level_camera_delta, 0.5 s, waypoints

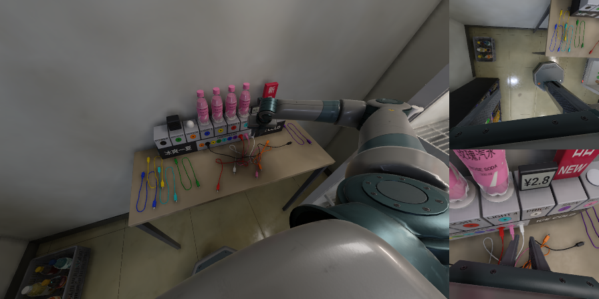R 175 584 609, 1 91 41, 100 0 -3, 27. L -583 179 24, 8 99 -9, 88 -3 47, 128. Base. Head -27 50. Camera 684, 0 76 65, 100 0 0

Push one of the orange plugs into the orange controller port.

R575514509500545500500 L500500500 B500500500
